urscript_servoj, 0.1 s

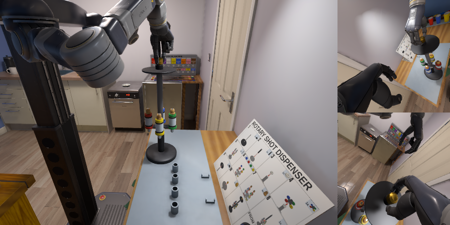R joints 33 88 -58 98 101 -87 -13, 421 -36 476, 0 0 -100, 18 98 0, 39, tips 15 20 125, 24 74 126, 6 74 125, -10 40 66, -21 40 57. L joints 68 97 -48 108 104 -90 13, 410 215 532, 0 0 -100, -82 57 0, 44, tips 15 -17 124, 23 -76 125, 7 -76 125, -10 -40 66, -22 -39 60. Torso joints 786. Base. Camera 485 -734 565, -3 91 -42, 100 4 0
servoj([0.5801, 1.5338, -1.0064, 1.7062, 1.7664, -1.5098, -0.2182]) # right
rq_move(152) # right
set_thumb([0.015, 0.020, 0.125]) # right
set_index([0.024, 0.074, 0.126]) # right
set_middle([0.006, 0.074, 0.125]) # right
set_ring([-0.010, 0.040, 0.066]) # right
set_little([-0.021, 0.040, 0.057]) # right
servoj([1.1852, 1.6881, -0.8394, 1.8886, 1.8072, -1.5770, 0.2217]) # left
rq_move(138) # left
set_thumb([0.015, -0.017, 0.124]) # left
set_index([0.023, -0.076, 0.125]) # left
set_middle([0.007, -0.076, 0.125]) # left
set_ring([-0.010, -0.040, 0.066]) # left
set_little([-0.022, -0.039, 0.060]) # left
set_torso([0.786])
set_base([0.000, 0.000, 0.0000])

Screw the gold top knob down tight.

servoj([0.4638, 1.5136, -0.9837, 1.4921, 1.9343, -1.6917, -0.7085]) # right
set_little([-0.022, 0.040, 0.058]) # right
servoj([1.1860, 1.6888, -0.8378, 1.8883, 1.8087, -1.5781, 0.2216]) # left
set_little([-0.021, -0.039, 0.060]) # left
